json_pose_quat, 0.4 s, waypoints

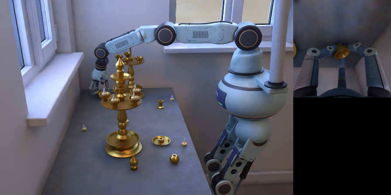R 719 -202 29, 18 -11 -98, 95 -24 20, 33, tips 0 -23 146, 23 11 146, -22 12 146. Base. Camera 525 1345 648, -5 -92 -39, -100 5 -1
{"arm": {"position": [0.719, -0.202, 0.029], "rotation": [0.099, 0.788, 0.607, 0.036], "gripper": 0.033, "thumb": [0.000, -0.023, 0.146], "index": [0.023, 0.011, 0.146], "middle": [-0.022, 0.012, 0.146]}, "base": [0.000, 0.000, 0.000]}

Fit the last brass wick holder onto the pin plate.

{"arm": {"position": [0.718, -0.201, 0.031], "gripper": 0.018, "thumb": [0.000, -0.013, 0.142], "index": [0.008, 0.006, 0.140], "middle": [-0.006, 0.005, 0.140]}}
